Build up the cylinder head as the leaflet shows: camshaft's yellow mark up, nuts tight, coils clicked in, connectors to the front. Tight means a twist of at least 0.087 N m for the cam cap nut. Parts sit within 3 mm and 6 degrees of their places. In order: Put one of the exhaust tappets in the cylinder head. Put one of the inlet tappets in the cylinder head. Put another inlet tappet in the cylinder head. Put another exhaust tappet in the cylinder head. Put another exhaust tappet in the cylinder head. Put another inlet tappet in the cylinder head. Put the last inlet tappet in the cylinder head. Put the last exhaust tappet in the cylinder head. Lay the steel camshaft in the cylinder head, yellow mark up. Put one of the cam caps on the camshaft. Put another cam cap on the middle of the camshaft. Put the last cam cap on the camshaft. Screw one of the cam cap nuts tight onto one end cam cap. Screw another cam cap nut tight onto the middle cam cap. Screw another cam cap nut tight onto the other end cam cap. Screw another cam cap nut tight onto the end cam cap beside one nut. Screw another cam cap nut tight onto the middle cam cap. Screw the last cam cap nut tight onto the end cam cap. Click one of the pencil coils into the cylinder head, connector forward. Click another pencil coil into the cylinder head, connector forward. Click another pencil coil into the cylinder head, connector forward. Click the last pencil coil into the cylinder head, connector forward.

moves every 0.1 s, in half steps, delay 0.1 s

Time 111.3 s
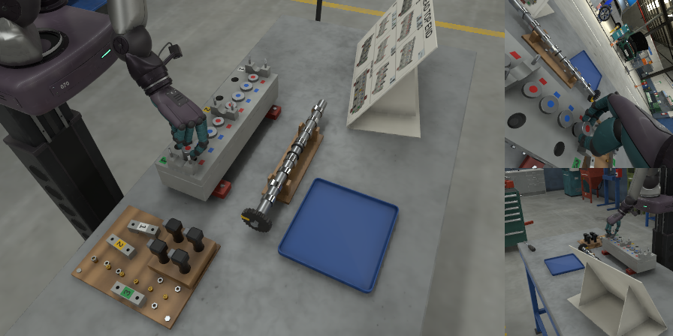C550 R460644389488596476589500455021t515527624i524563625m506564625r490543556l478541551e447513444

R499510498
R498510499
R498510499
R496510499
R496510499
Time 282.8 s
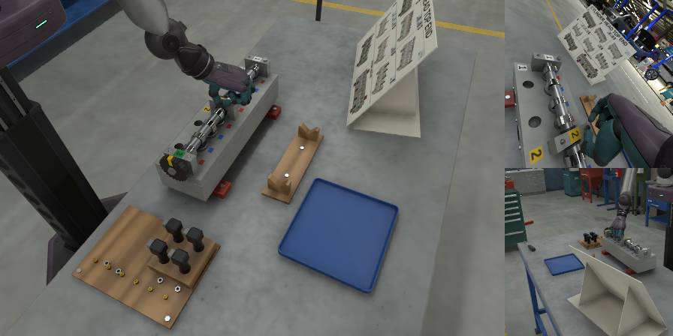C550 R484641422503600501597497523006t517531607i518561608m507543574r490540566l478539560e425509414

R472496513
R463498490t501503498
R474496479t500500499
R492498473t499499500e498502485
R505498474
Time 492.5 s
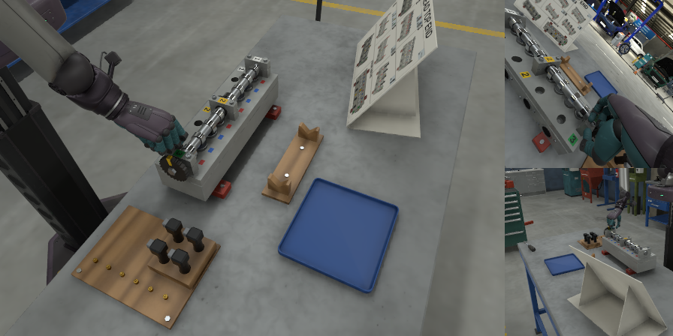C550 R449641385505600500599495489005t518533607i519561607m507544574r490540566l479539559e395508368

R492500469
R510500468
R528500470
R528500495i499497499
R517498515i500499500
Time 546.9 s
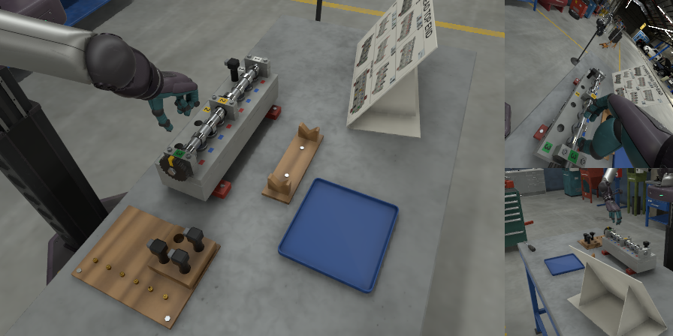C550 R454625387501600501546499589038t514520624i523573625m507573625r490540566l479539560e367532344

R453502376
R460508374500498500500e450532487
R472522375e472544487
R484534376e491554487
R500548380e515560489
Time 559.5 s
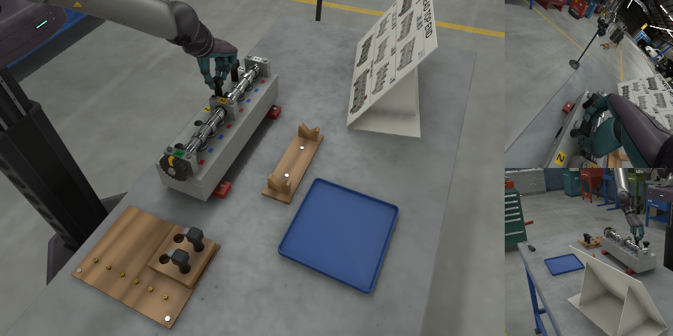C550 R473636440500600501545499589035t515521624i524571625m507571625r490542558l478541552e412531367

R492444483r500498507l501498505
R481434452r500499504
R469446413
R462466383r500500502l500500502
R458482367
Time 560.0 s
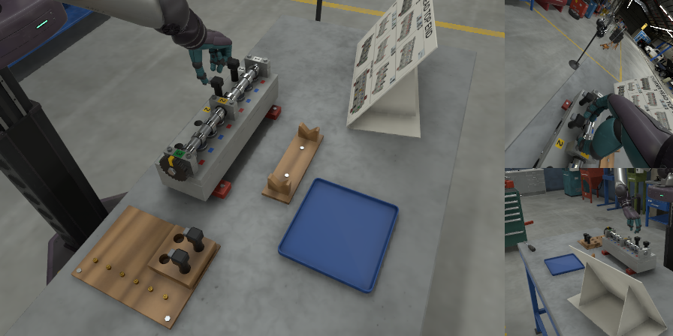C550 R469626428501600500546499589037t515520624i524573625m507573625r490541563l479539557e399526359

R457492363t500501500r500500502l500500502
R455496362r500500502l500500502
R456498365
R456498365r500499501
R456498365499498502500e414528465
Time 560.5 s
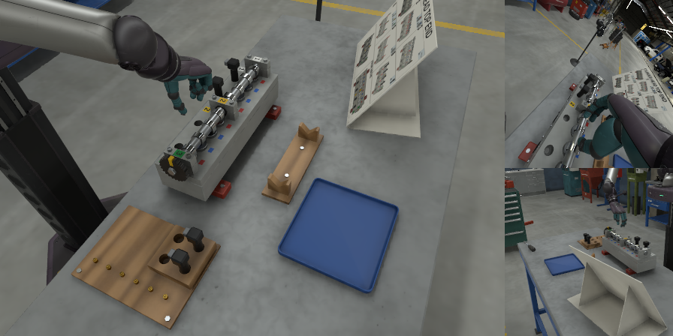C550 R460625399501600501545499589037t515521624i524572625m507573625r490541566l478539559e378530347

R457498363e421528471
R461502362e432532476
R470506362e449530483
R487518365e477542486
R509530368e507554489
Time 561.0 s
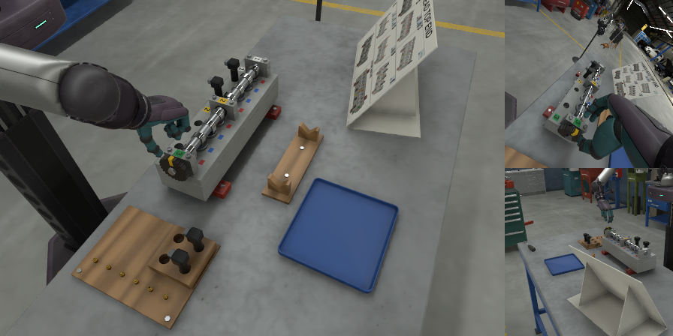C550 R453626369500600501545499589037t515521624i524572625m507573625r490540566l478539559e364537342

R533546379
R552556387498500499500
R558570403
R554580419
R537580445
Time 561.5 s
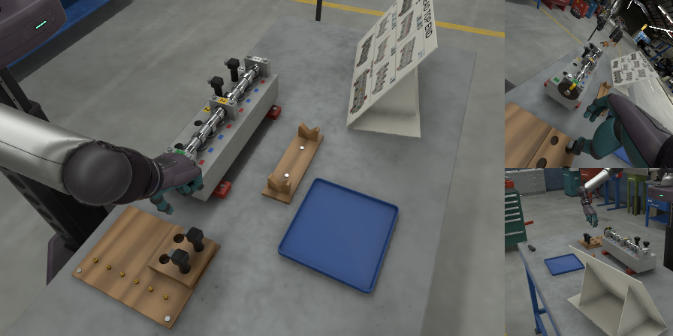C550 R464641344500600501545499589037t515521624i524572625m507573625r490540566l478539559e376553342

R520570472
R508546492
hold
hold
hold
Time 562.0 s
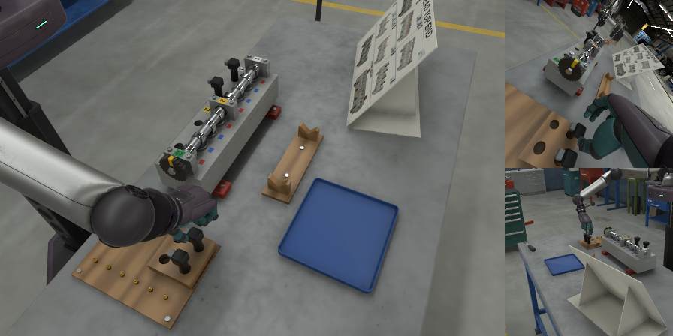C550 R466648342500600500545499589037t515521624i524572625m507573625r490540566l478539559e381561344

hold
R498498501
hold
hold
R499498504
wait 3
R499512502
R499526502
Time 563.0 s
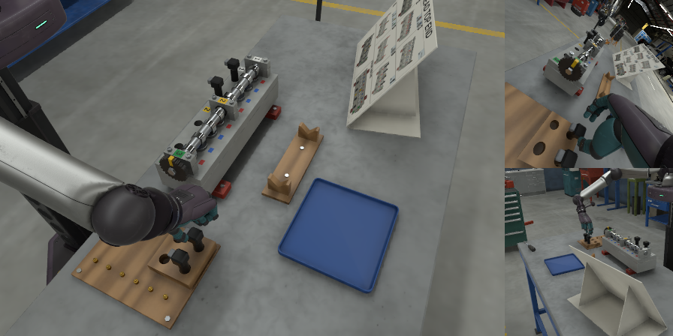C550 R466648342500600500545500589037t515521624i524572625m507573625r490540566l478539559e381561344

R499536504
R497534503
R498522501
hold
hold
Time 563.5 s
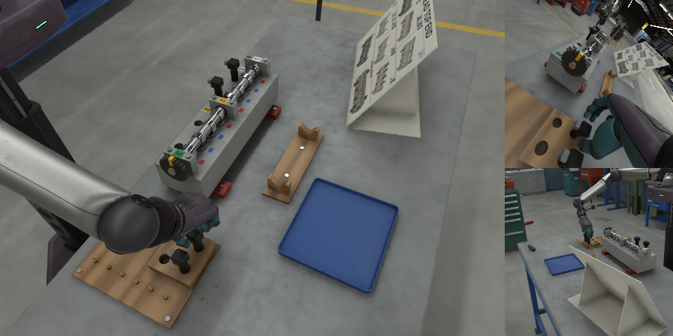C550 R466655342500600500545500589037t515521624i524572625m507573625r490540566l478539559e383565344

Rt500505500i500496500m500495500
hold
Ri500496500m500495500
Rt500504500i500496500m500495500
Ri500496500m500495500
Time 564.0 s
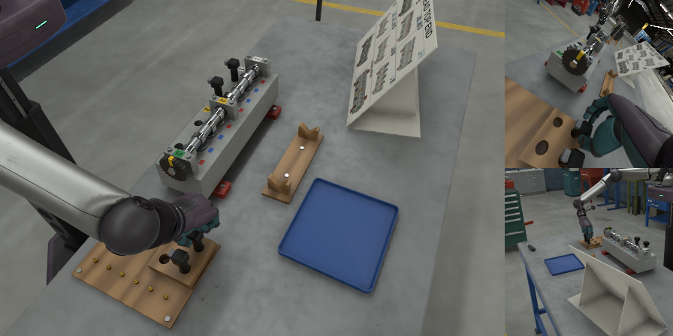C550 R466655342500600500545500589026t515526624i524568625m507566625r490540566l478539559e383565345

Rt500504500i500496500m500495500
Rt500499500i500495500m500500499
Rt500501500i499500500m500498499
Rt501510498i499497499m499495498r500500499l501500499
Rt502520495i499494498m499491497r500500497l501500497
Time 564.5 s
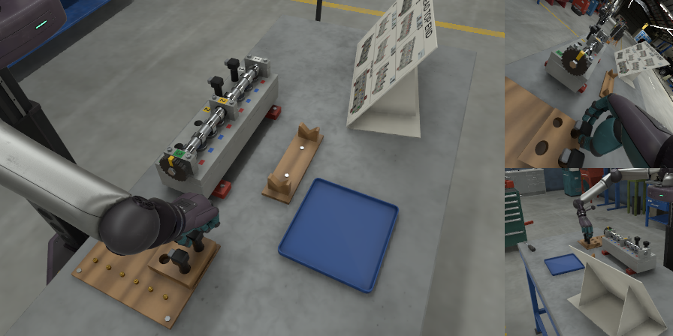C550 R466655342500600500545500589022t515527625i523565625m506564625r490540565l479539559e383565345

Rt502525492i499490497m499488496
Rt502523492r500500497l501500497
Ri499489496m500487495r500500497l500500498
Rr500500497l500500498
Rt501522493r500500497l500500498
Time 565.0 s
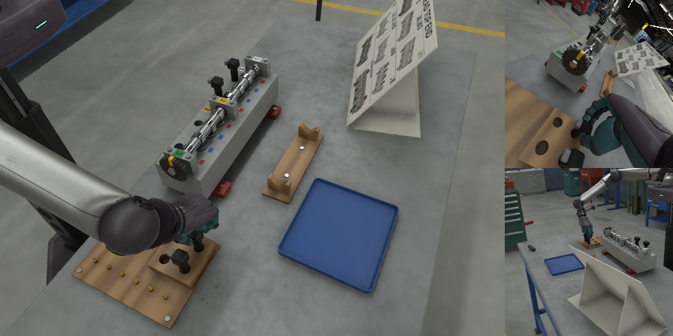C550 R466655342500600500545500589020t516528624i524564625m507564625r490540561l479539555e383565345

hold
Rt501523492i498490497r500501497l500501498
R499484502
R499460502
R499428504r499501499l500501499e487458493
R497400503
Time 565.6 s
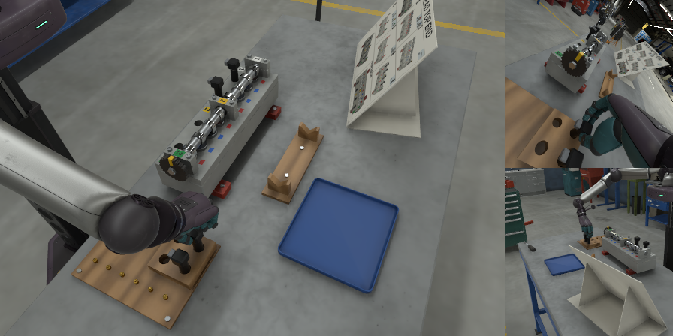C550 R466652342500600500545500589020t515528624i524564625m507564625r490541557l479540552e382561344

R483388516
R464396536r500502499l500501499e443420487
R443418562e427426487
R424446579e418436489
R414466592e415442494
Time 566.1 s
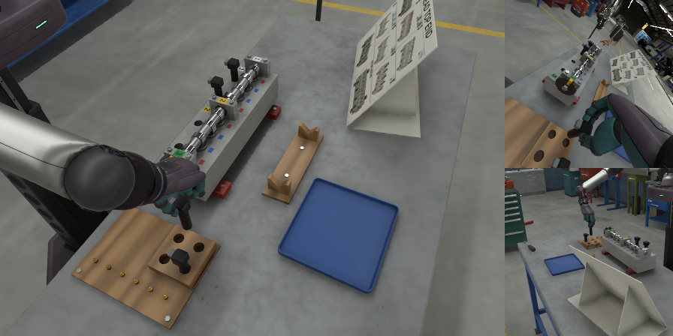C550 R458631350501600500545500589020t515528624i524564625m507564625r490543556l478542551e369545341

R411474597e418446499
R418478601e429448504
R429478608e446450509
R452482616e472454511
R476486624e505460512
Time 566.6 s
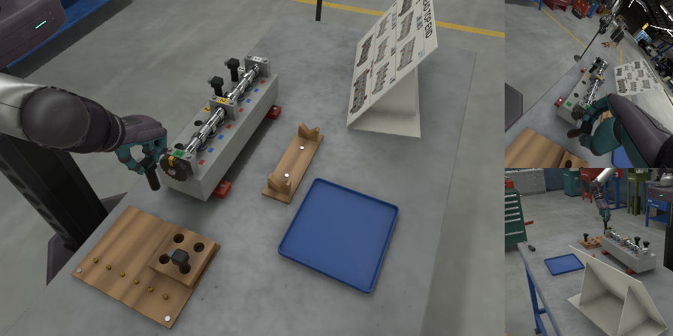C550 R443626369501600500545500589020t515528624i524564625m507564625r490543556l478542551e355533342

R507490626e538468512
R532494626e569476514
R549498622e589482517
R556498620e598486521
R559502614500500500500
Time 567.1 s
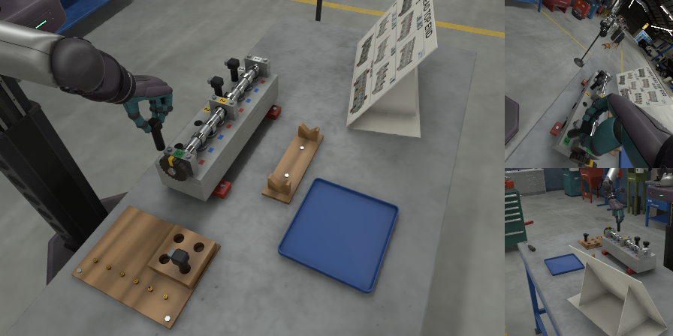C550 R447625396500600500545500589020t515528624i524564625m507564625r490543556l478542551e369528346

R561508607
R559514592
R550518571
R534514546
R517508523
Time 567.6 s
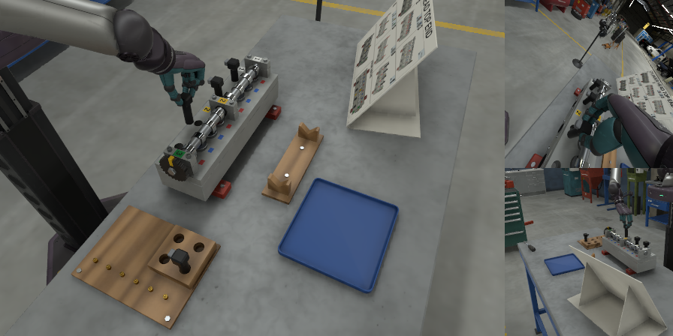C550 R460628415500600500545500590020t515528624i524564625m507564625r490543556l478542551e388528352

hold
hold
hold
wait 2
R498502499501500498500
R498506499
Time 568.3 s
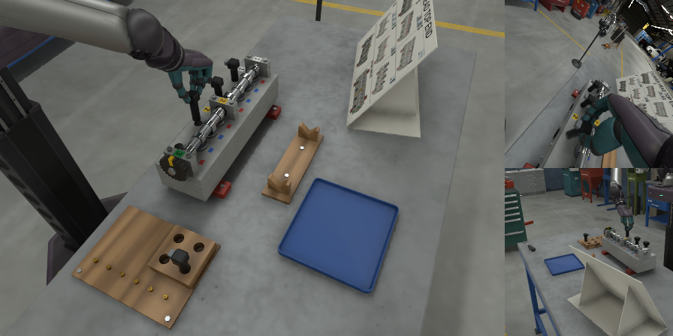C550 R461629417500600500545500589020t515528624i524564625m507564625r490543556l478542551e390528352

R498510499501498498500
R498510499
R498512501
R496512501
R498512501m498487494
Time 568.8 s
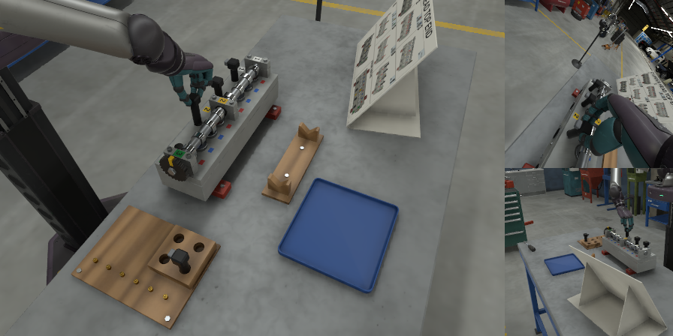C550 R461632417501600500544499590020t515528624i524564625m507564625r490543556l478542551e390530352

R498514499
R498514499
R498514499
R498510499
hold
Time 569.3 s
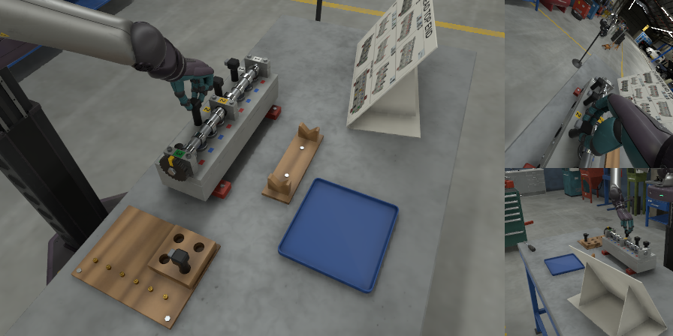C550 R461635417501600500544499590020t515528624i523564625m505563625r490543556l478542551e391533352

hold
hold
R498498501500498500500
R497502503500496500500t500522492m500487494
R497508503
R498512501
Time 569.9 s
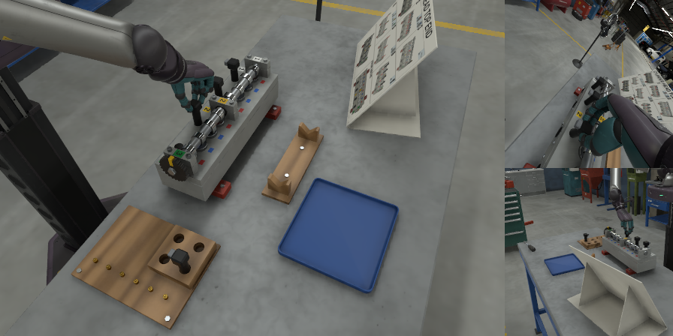C550 R461636417501600500542499591020t515528624i523564625m506563625r490543556l478542551e392534352

R496516501
R496516501
R496518499
R498520499
R498520499500498500500t501523493i499492498
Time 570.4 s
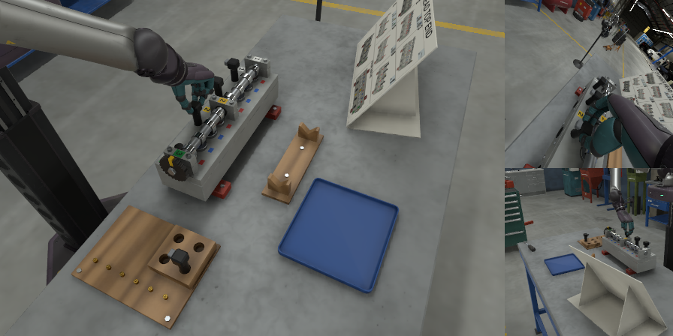C550 R461637417501600500542499591020t515528624i523563625m506563624r490543556l478542551e392535351

R498516499t503524493i499490498m500489497
R499506498
R496496499
R496492499
R496490499
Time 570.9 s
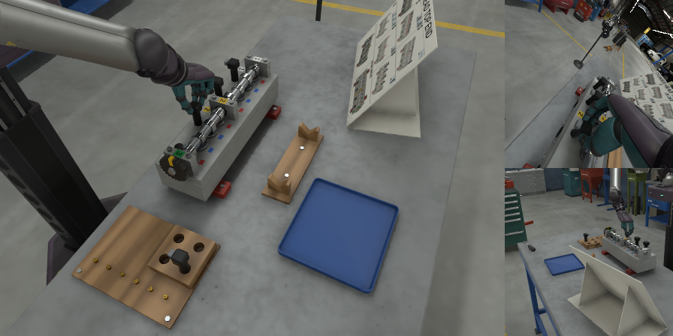C550 R461637417501600500542499591020t516528624i524563626m506563625r490543556l478542551e392535351

hold
hold
R498492501t501523493i498489496m499487494
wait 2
R498496499t501512497i499494499m500494498
Rt501500500i501500500m501500500
R498498499t500498500i500502500m500502500
Rt500496500i500504500m500504500
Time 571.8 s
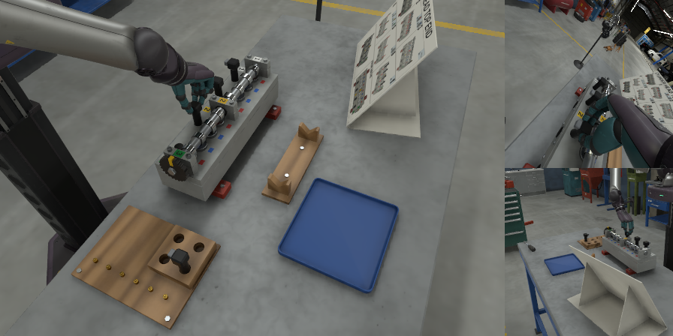C550 R461636417501600501542499591023t516526625i524565626m506564626r490543556l478542551e391534351

Rt500492499i500509499m500510499r500499502l500499501
R498494499t500494499m500508499r500497503l501498505
R497472497t500497500i500504500r500498506l500499503
R493446486t499500500m500501500r500499504l501498505
R485438453500502500500m500499500r500500503l501499504
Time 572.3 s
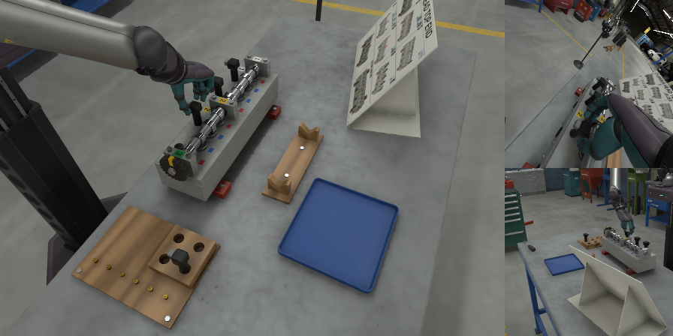C550 R461634417501600501542499591039t515520624i524573625m506574625r490540561l478541554e390532351

R477446413t500501500r500500502
R470466385t500501500r500500502l500500502
R468482370500502500500r500500502l500500502
R467492365499502502500r500500502e417524470
R467496365499504502500r500500502e424528474
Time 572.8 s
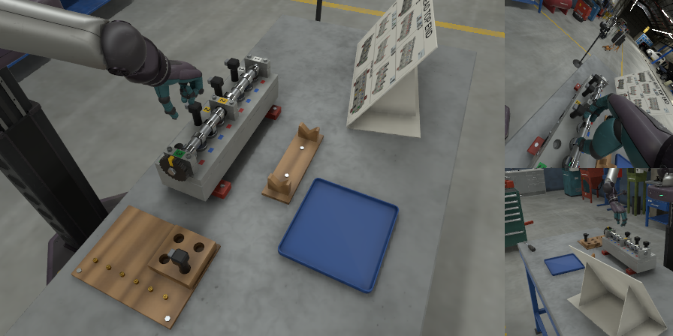C550 R455625394501600500543499590037t515521624i524573626m506573625r490540565l479539559e372531345

R467498365
R469500366
R477506366499502502500
R487514367
R503524367
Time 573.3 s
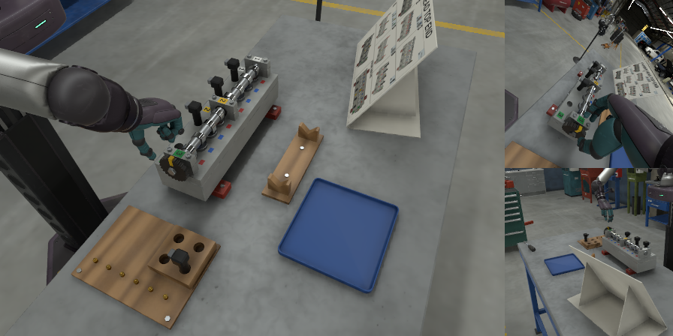C550 R450626365500600501545499589037t515521624i524573626m506573625r490540566l479539560e361538342

R517534370
R532544378
R540554384
R543566397
R539574411
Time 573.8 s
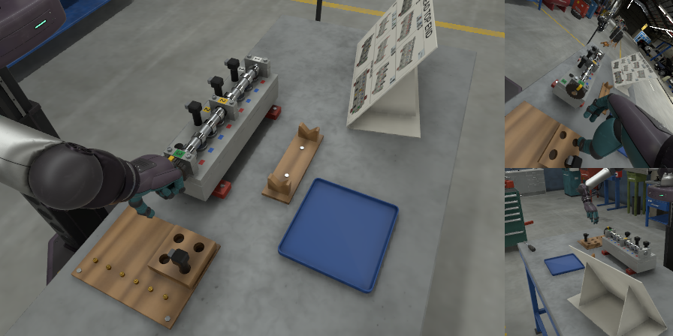C550 R456636338500600501545499589037t515521624i524573626m506573625r490540566l479539560e371551341

R526576441
R514566469e540564514
R504544491
hold
hold
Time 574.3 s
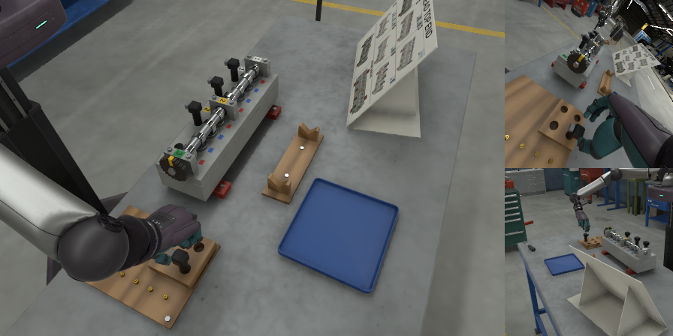C550 R460648330500600501545499589037t515521624i524573626m506573625r490540566l479539560e380564343

hold
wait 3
R501498502
hold
hold
hold
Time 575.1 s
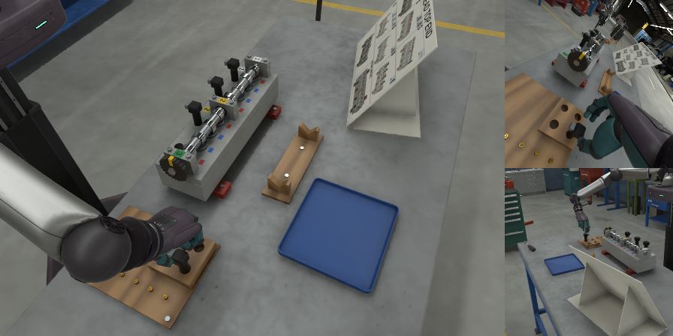C550 R460648330500600500545500589037t515521624i524573626m506573625r490540566l479539560e380564344

hold
R497514503
R495528505
R495536505
R497534503
R497522503
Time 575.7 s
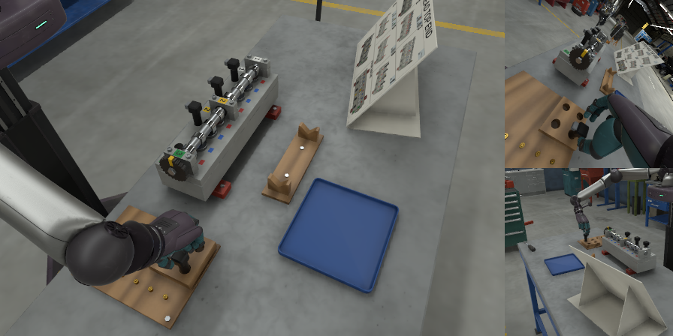C550 R460654330500600500545500589037t515521624i524573626m506573625r490540566l479539560e381567344

hold
hold
Rt500505500i500494500m500495500
hold
R499498502i500494500m500495500
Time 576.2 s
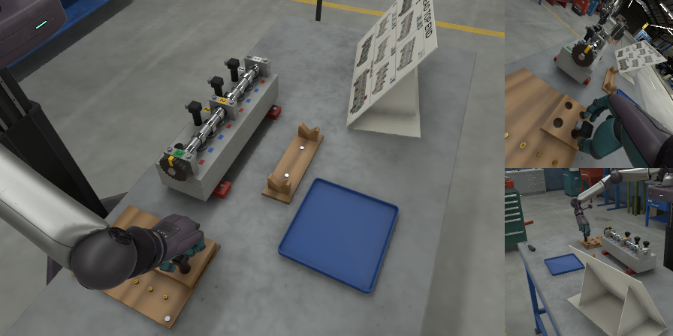C550 R460655331500600500545500589032t515523624i524570626m506570625r490540566l479539560e381568344

Rt500504500i500494500m500495500
Rt500504500i500494500m500495500
Rt500501500i500493500m500495500
Ri500497499m500499500
Rt501510498i499495498m500497499r500500499l500500499
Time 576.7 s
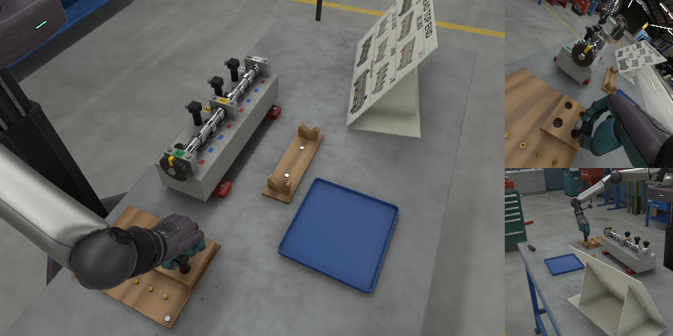C550 R460655331500600500545500589023t515525625i524563626m506564625r490540566l479539560e381568344

Rt502520494i498492497m500494497r500500497l500500497
Rt502526492i498489496m499491496l501500497
Rt502524492i498488496r500500497
Ri498487496m499490496r500500497l501501498
Rl501500498
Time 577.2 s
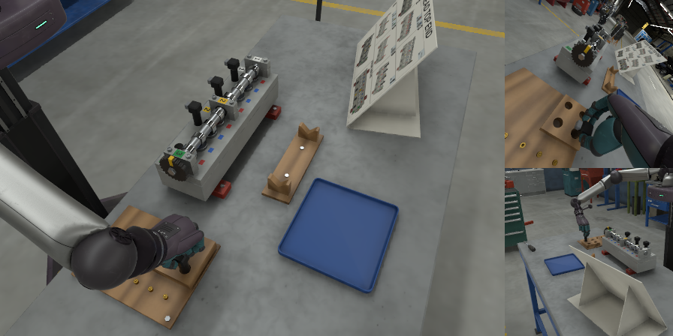C550 R460655331500600500545500589021t515528624i524563626m506564625r490540562l479540556e381568344

Rr500500497l500500498
Rl500500498
Rr500501497l500500498
hold
R499484502l500501498
R499460502
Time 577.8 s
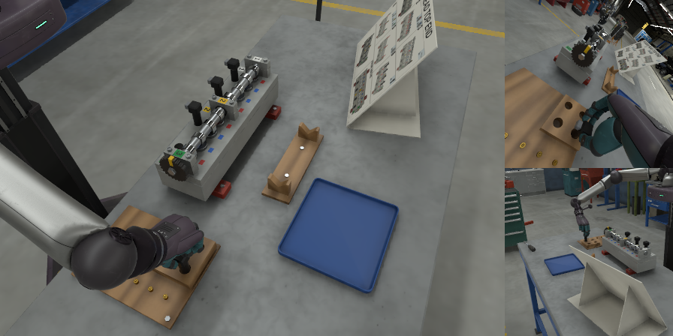C550 R460655331500600500545500589020t515528624i524563626m506564625r490541558l479540553e381567344

R498428501r499501499
R497398503
R487388517r500501499l500501499
R471396542
R451420570e421424486
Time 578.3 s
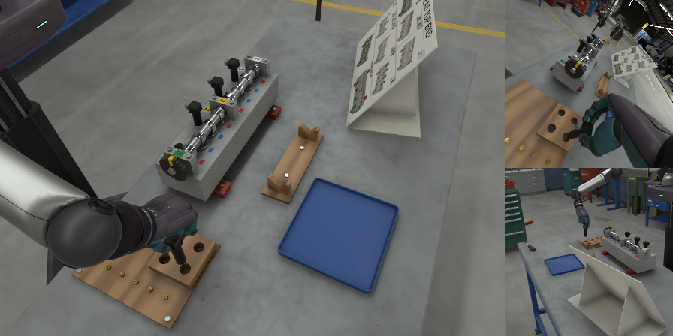C550 R457634334500600500545500589020t515528624i524563626m506564625r490542556l478542551e375553342

R435446591r499501499e410434489
R426466603e408440495
R423474606e413446500
R426478609
R430478612
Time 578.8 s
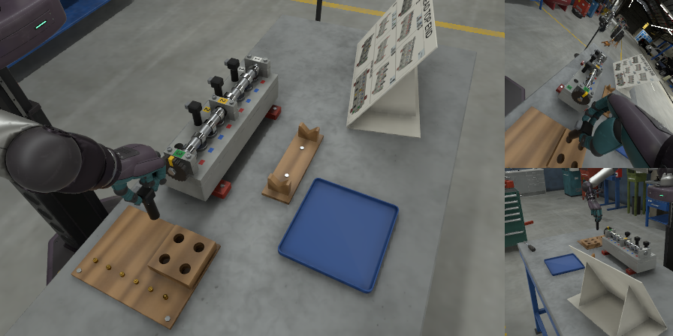C550 R442628355500600500545500589020t515528624i524563626m506564625r489543556l478542551e356540341

R445482618
R468484624
R500490626
R530494623
R550502618
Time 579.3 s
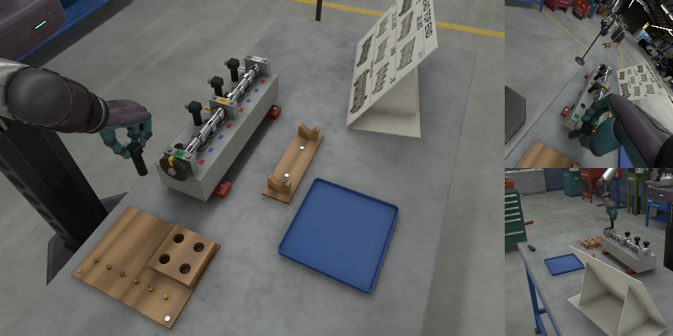C550 R439625379500600500545500589020t515528624i524563626m506564625r489543556l478542551e354530343

R561508609e587498506
R558514594
R550518571
R534516546
R517508523
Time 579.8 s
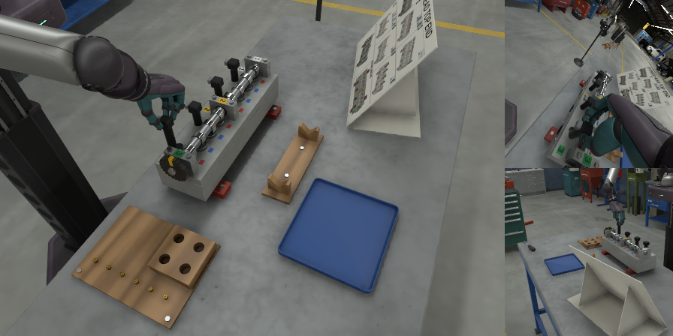C550 R451629397499600500545500589020t515528624i524563626m506564625r489543556l478542551e371531345

hold
hold
hold
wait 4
R496506501501502502500
R496512501503504503500
